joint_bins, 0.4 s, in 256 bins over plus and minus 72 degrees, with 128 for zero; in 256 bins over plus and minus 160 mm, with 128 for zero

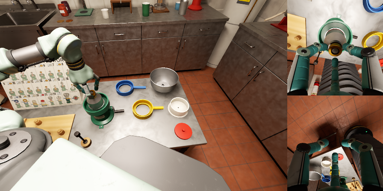R joints 112 59 -104 90 -118 116 18, 501 -401 1070, 0 0 -100, -89 45 0, 37, tips 0 -27 147, 23 13 146, -23 13 146. L joints 64 83 -59 124 -129 118 -14, 343 417 982, 0 -1 -100, 97 -25 0, 43, tips 0 29 147, 25 -15 146, -26 -15 146. Torso joints 384. Base. Head 24 50. Camera 95 31 1414, 59 26 -77, 40 -92 0

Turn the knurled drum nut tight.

128 128 128 128 128 128 128 67 128 128 128 128 128 128 128 128 128 132 128 124 128 129 127 208 76 128 128 128 128 128 128 128 128 128 127 128 128 128 128 128
